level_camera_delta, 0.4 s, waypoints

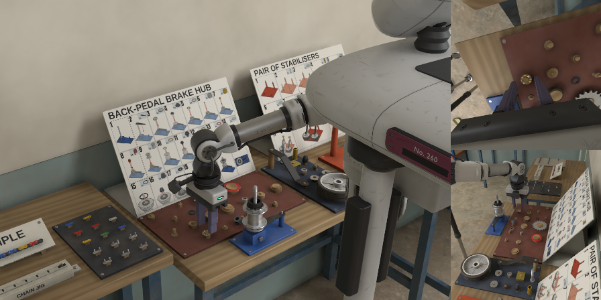R -43 907 1313, 0 100 0, -62 0 78, 36. Camera 948, 0 47 88, 100 -1 0

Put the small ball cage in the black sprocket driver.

R500518500500500499500
